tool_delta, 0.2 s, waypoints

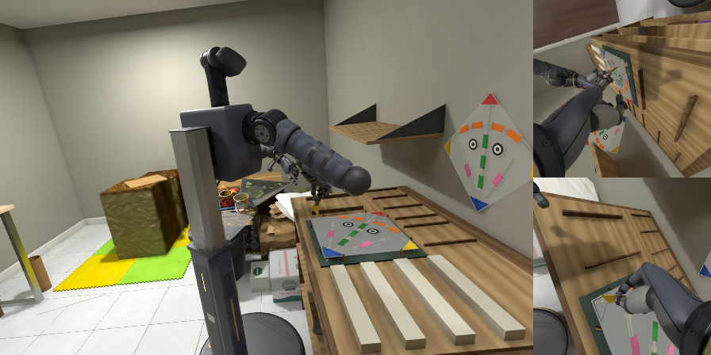R 184 466 1145, -11 99 -6, 80 13 58, 0, tips 15 40 124, 18 51 125, 7 45 63, -10 43 56, -22 42 51. L 149 402 1410, 89 45 -4, 17 -23 96, 0, tips 33 -78 95, 27 -143 97, 5 -41 64, -10 -37 61, -22 -37 55. Base. Camera 1427, -3 27 96, 99 11 0

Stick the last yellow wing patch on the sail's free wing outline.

R498496505517497501500t502509497i501491497m500500500r500499500l500500500 L500499501500500500500t500500500i500499499m500500500r500500500l500500500 B500500500
